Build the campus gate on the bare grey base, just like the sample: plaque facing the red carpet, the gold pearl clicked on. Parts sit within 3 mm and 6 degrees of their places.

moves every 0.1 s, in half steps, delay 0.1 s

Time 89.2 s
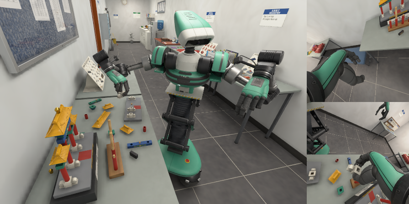C530 R457595442500600501589500455023t515528624i524566625m507566625r490543556l478542551e443588519 L589577375500600500567500574047t515484624i524423626m506422625r490460566l479461559e657584432

B496503438
Rt503517495i498492498 B496503431
B495503425
B495503421
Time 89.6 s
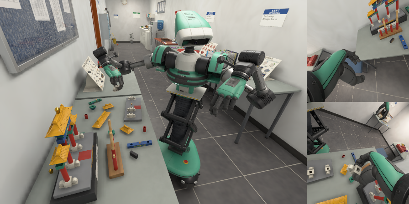C530 R447595465500600500579500439023t515528624i524566625m507566625r490543556l478542551e446588541 L564577375500600500580500560047t515484624i524423626m506422625r490460566l479461559e642584419

B495504417
B495504414
B495503413
B495503414
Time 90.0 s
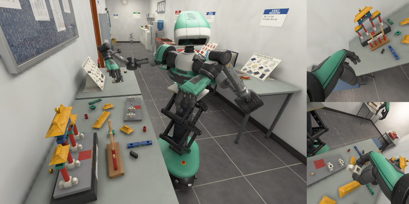C530 R440595492500600500565500424023t516528624i524566625m507566624r490543556l478542551e456588570 L536577380500600500590500543047t515484624i524423626m506422625r490460566l479461559e619584406

B495503415
B495504417
B495503421
B495503426
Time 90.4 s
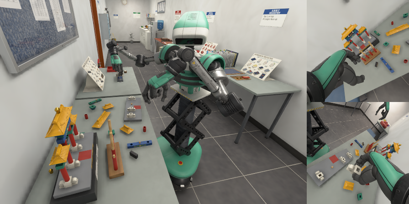C530 R440595528500600500543500410023t516528624i524566625m507566624r490543556l478542551e474588596 L502577395500600500599500517047t515484624i524423626m506422625r490460566l479461559e592584398

B496502432
B497503438
B497502446
B497502455
